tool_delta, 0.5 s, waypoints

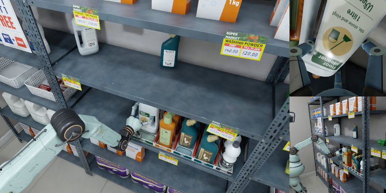R -8 909 829, 51 -1 86, -86 -3 51, 104, tips 0 -64 146, 50 28 147, -50 31 147. Base. Camera 1071, 0 69 72, 100 0 0

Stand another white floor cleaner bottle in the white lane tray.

R507502511500500499485t500521500i492482498m497490500
